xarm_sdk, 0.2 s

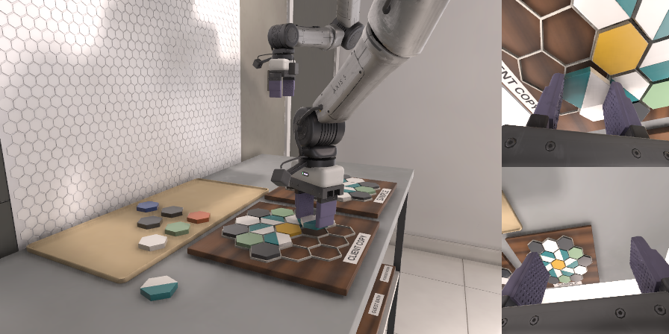R 230 -230 266, 0 0 -100, 0 -100 0, 94. L -39 226 52, 0 1 -100, 87 -50 0, 47. Base. Camera -243 872 309, 46 -86 -23, -88 -47 0
right.set_servo_cartesian([230.1, -230.5, 265.6, 180.0, 0.0, 0.0])
right.set_gripper_position(850)
left.set_servo_cartesian([-38.6, 226.1, 52.3, -179.9, -0.4, 60.2])
left.set_gripper_position(423)
base.move(0.0, 0.0, 0.0)

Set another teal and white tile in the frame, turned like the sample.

right.set_servo_cartesian([230.0, -230.4, 265.6, 180.0, 0.0, 0.0])
left.set_servo_cartesian([-38.1, 225.4, 43.3, -180.3, -0.2, 60.2])
left.set_gripper_position(334)
base.move(0.0, 0.2, 0.0)
